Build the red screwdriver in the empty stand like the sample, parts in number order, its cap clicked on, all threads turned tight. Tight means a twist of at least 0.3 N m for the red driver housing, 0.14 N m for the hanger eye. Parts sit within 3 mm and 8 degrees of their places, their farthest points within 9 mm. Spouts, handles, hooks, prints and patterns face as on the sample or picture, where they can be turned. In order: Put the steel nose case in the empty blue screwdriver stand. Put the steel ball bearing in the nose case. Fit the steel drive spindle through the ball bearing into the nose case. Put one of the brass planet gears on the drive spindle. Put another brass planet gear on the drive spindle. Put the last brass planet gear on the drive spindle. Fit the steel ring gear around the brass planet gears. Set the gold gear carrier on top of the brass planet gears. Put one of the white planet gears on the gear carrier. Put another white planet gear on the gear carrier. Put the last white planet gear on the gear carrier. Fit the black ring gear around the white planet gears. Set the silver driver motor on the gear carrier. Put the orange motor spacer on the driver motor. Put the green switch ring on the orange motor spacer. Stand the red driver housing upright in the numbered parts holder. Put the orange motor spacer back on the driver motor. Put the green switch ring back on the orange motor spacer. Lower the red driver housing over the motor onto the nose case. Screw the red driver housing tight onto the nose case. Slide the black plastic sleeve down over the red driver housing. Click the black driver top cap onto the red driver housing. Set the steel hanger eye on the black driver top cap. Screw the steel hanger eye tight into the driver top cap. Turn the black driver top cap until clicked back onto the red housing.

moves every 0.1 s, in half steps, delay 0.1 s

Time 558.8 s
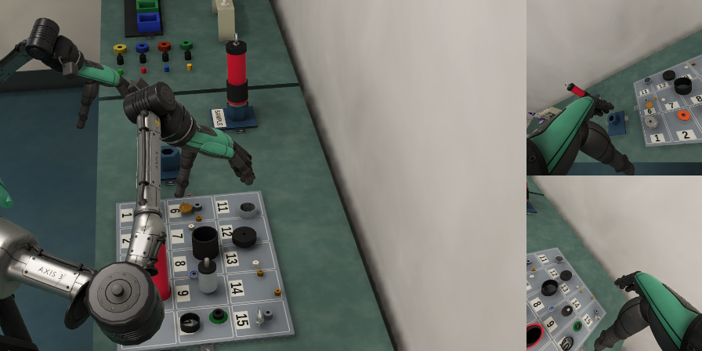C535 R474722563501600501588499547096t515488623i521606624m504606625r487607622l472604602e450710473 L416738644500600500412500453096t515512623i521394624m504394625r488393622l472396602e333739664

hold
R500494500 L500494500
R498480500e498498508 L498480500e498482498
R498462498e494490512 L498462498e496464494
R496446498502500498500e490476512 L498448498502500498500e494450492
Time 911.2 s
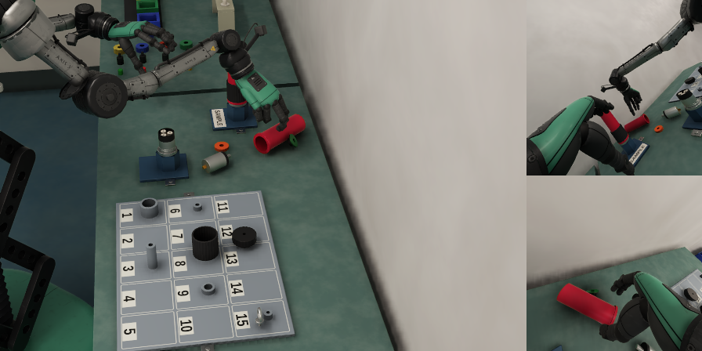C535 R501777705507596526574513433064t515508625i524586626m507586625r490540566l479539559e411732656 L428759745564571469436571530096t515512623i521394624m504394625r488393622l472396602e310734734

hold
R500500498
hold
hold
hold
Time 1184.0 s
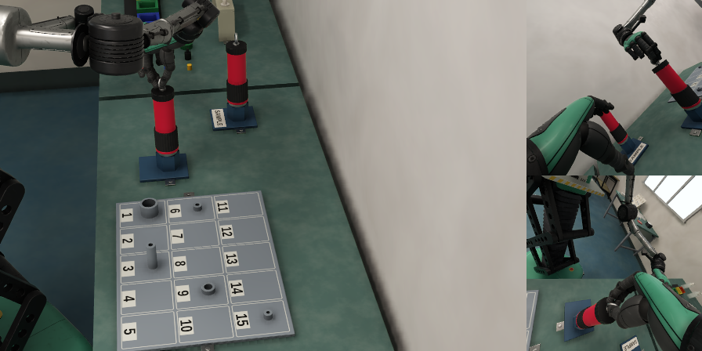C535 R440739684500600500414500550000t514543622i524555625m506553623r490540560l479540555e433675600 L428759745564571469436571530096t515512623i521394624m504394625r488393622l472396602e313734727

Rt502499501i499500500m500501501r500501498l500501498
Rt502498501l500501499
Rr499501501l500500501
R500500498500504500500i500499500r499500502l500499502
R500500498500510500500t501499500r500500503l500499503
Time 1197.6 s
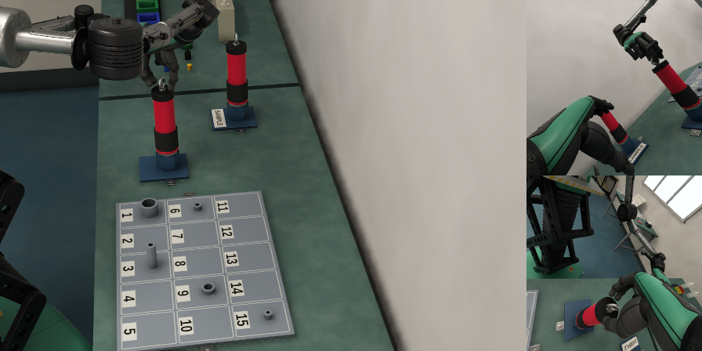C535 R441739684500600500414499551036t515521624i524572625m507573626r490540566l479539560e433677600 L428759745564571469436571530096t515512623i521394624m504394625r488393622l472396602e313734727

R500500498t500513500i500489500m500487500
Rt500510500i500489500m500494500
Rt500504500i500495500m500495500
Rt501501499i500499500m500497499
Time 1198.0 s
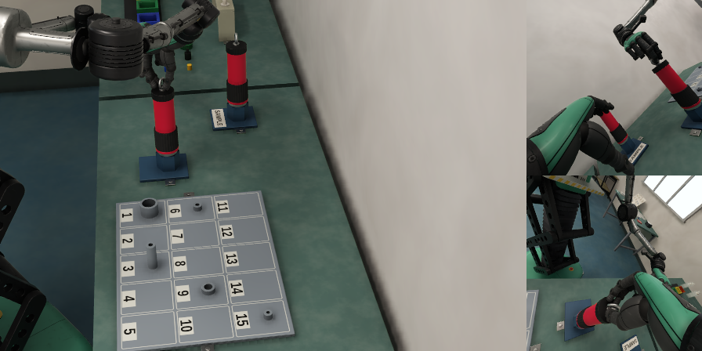C535 R441739684500600500414500551010t515535625i524559625m507560626r490540566l479539560e433677599 L428759745564571469436571530096t515512623i521394624m504394625r488393622l472396602e313734727

Rt501510496i499496498m499492497r500501499l500500499
Rt500502499i499498499m499498499r500501500l500501500
Rt501508498i499496499m500496499r500500499l500500499
Rt502515495i499493498m500493497r500500497l500500497
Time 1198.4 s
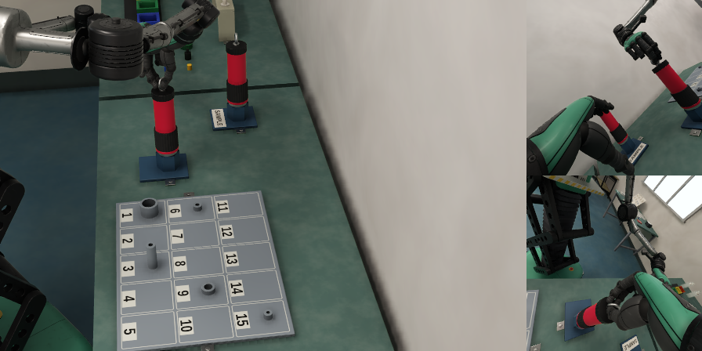C535 R441740684500600500414500551002t515539623i523557624m506556624r490541565l479539559e433677599 L428759745564571469436571530096t515512623i521394624m504394625r488393622l472396602e313734727

Rt503519492i498491497m499491495
Rt503513495i499492497m499494497r500500497l501501497
Rt502503499i500496499m500498499r500500497l501501498
Rt502501500i500497499m500499500l501501498
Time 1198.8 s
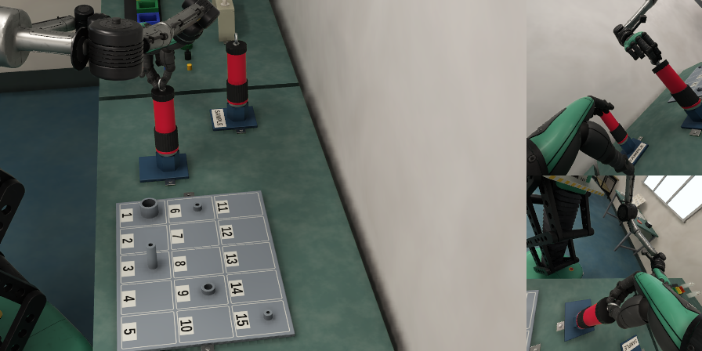C535 R441740684500600500414499551000t514543622i523556624m506553624r490540562l479540556e433677599 L428759745564571469436571530096t515512623i521394624m504394625r488393622l472396602e313734727

Rt502499500i499498499m500500501r500500497l500500498
Rt502498501i499498500m500501501l500500498
R500500500500502500500t502498501i500499500r499501499l500501499
R500500500500508500500i500498500
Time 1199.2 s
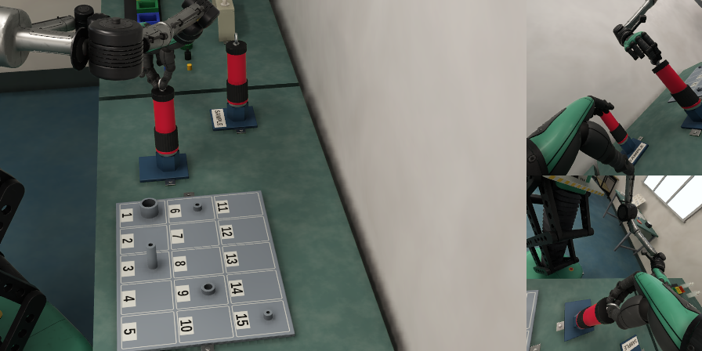C535 R441739684500600500414500551000t515540623i523556625m506554625r490540559l479540553e433677599 L428759745564571469436571530096t515512623i521394624m504394625r488393622l472396602e313734727

R498500500500518500500t501500500r500501501l500500501
R498500500498530500500r500500502l500499502
R498500500498552498500i500499500r500500502e490490458
R498502502500580498500t501500500r500500502l501499502
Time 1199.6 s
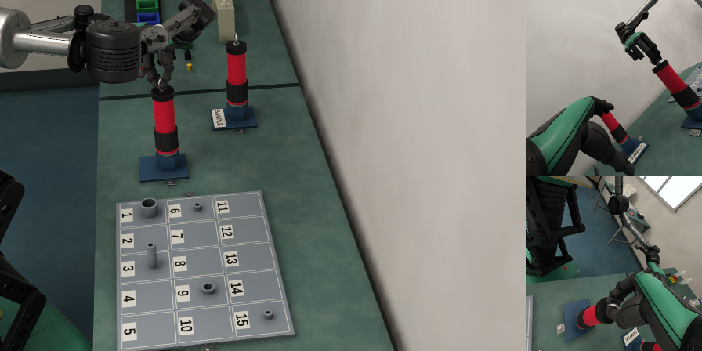C535 R440739684500600499423500564002t515539624i523555625m506555625r490541560l478540554e432677597 L428759745564571469436571530096t515512623i521394624m504394625r488393622l472396602e313734727

R498500502500598498500i500501500r500500502l501499502
R498500502500598500500t500500501r500500502
R498500502500592500500r500500502l500500502
R500502502500586500500m500499500e487486470
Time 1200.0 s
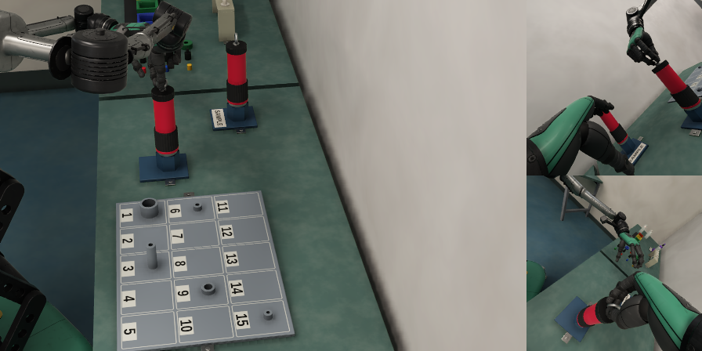C535 R440740685500600499478501597003t515538624i523556625m506556625r490541563l479539557e428675584 L428759745564571469436571530096t515512623i521394624m504394625r488393622l472396602e313734727

R500500504500584498500
R500500504500584498500t500500499r500500501
R500500502500588498500
R502500502500592500500
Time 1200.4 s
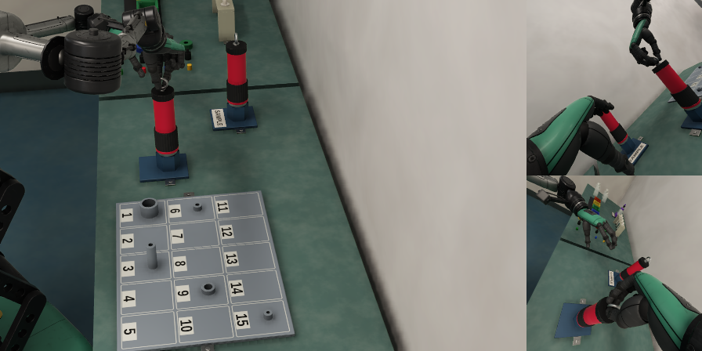C535 R440740685500600499536501593004t515537624i523556625m506556626r490541564l479539558e426673580 L428759745564571469436571530096t515512623i521394624m504394625r488393622l472396602e313734727

R504500504500600498500
R506500504500606498500
R506500502500612498500
R506500500498612498500m500499499
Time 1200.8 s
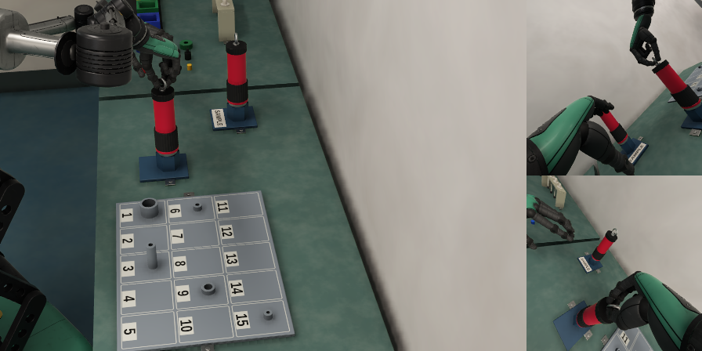C535 R441740686500600501588500548004t515537624i523556625m506556626r490541564l479539558e430674588 L428759745564571469436571530096t515512623i521394624m504394625r488393622l472396602e313734727

R504500500496612498500e520508611
R504500500498612500500l500500501
R502500500498602500500
R502500498496588500500t501503500e501504574
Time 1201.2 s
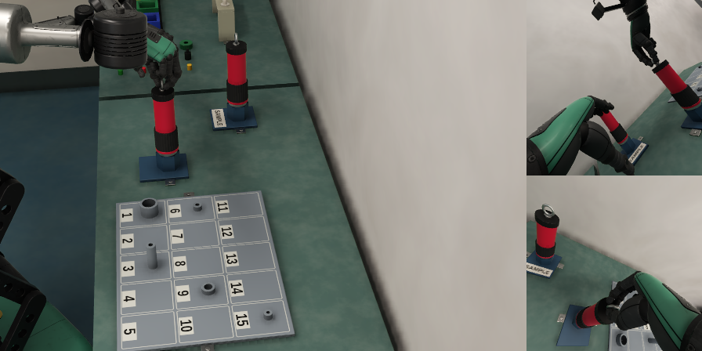C535 R442740686500600501596500472005t514536624i523556625m507556625r490541564l478539558e434676608 L428759745564571469436571530096t515512623i521394624m504394625r488393622l472396602e313734727

R502500498496564500500r500500499l501500499e498488558
R502498500498542500500e497482540
R500498500500522500500
R500500498t501502499
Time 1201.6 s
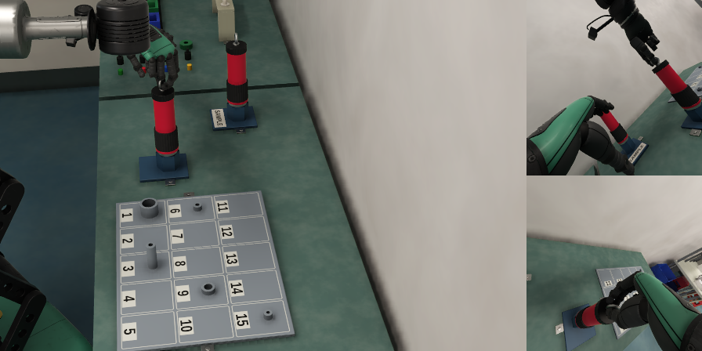C535 R442740686500600500577500437004t514537624i523556625m507556625r490541564l479539558e434675619 L428759745564571469436571530096t515512623i521394624m504394625r488393622l472396602e313734727

Rt501501499
hold
Rt501501500
R500498500500490500500
R498498500500476500500t500500501m500501500
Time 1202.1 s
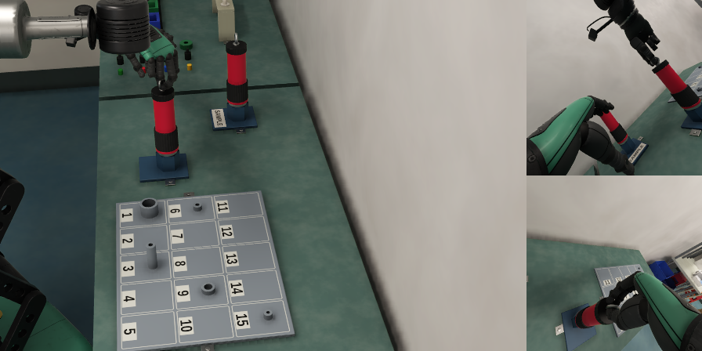C535 R442740686500600500576500435004t514537624i523556625m507556625r490541564l479539558e433675620 L428759745564571469436571530096t515512623i521394624m504394625r488393622l472396602e313734727

R498498500500458500500t500499500i500501500m500502500e503486472
R498500500500444502500t500498500i500503500m500503500
R498500500500432502500t500493499i500508500m500507500r500500501l500500501
R498498500500422500500t501488500i500512500m500512500r500500502e498488438
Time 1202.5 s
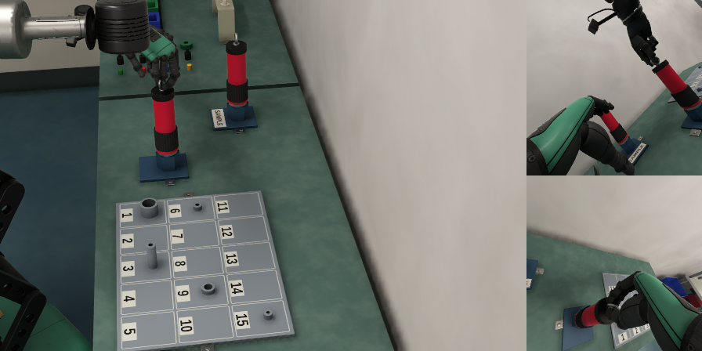C535 R441740686500600500591500458007t514536624i523557625m507558625r490541564l479539558e434673615 L428760745564571469436571530096t515512623i521394624m504394625r488393622l472396602e313735727

R496498500502416500500t501487500i500513500m500513500l500500501
R496500500502412502500l500500501
R496502500502404502500e483498411
R496500498502396502500
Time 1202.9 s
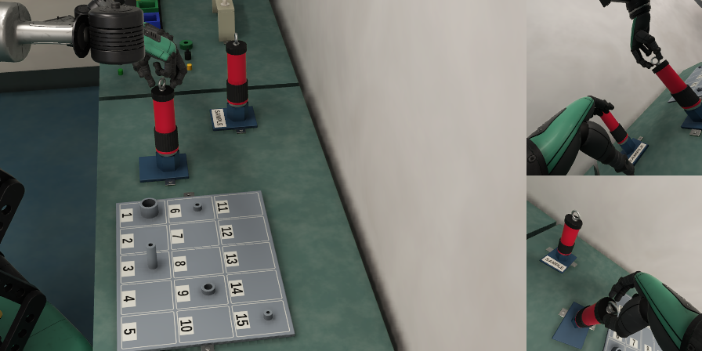C535 R441740686500600500599500514034t515523624i523571625m507572625r490541565l479539559e433672600 L428759745564571469436571530096t515512623i521394624m504394625r488393622l472396602e313734727

R496498498502394502500
R496500496502398502500
R498500496502404502500
R500500498502412502500e487496468
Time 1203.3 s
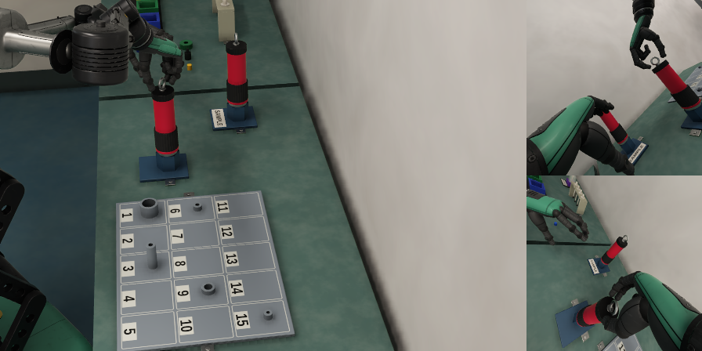C535 R440740686500600499564501577036t515521624i523573625m507573625r490541566l479539559e428672584 L428759745564571469436571530096t515512623i521394624m504394625r488393622l472396602e313734727

R502498498502418502500
R502498498502420502500
R502500498502420502500
R502500498502418502500
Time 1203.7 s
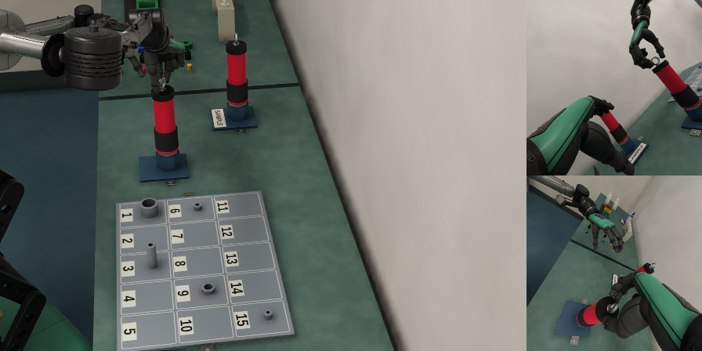C535 R440740685500600499510501600036t515521624i523573625m507573625r490541566l479539559e426672580 L428759745564571469436571530096t515512623i521394624m504394625r488393622l472396602e313734727

R502498498502408502500
R502498496502398502500
R500498498502400502500
R500498498502412500500
